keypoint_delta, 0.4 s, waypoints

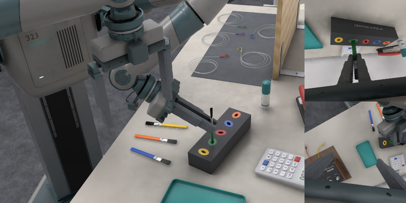R -84 505 681, 0 100 0, 85 0 52, 128. L 73 704 843, 80 58 -18, 22 0 98, 11. Camera 1615, -6 59 81, 99 11 0

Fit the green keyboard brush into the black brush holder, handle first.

R500500500500500500500500500 L500513500498499489503499511
